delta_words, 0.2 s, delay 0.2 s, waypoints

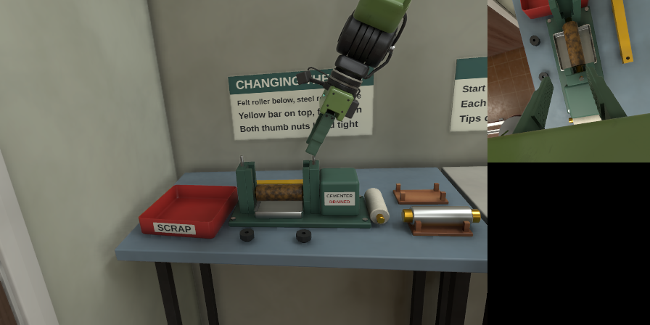R 124 241 746, -45 89 8, 18 0 98, 54. Base. Camera 411, -3 33 94, 100 9 0

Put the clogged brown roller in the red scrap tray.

R left 86 down 7 away 32 tipaway 0 B500500500
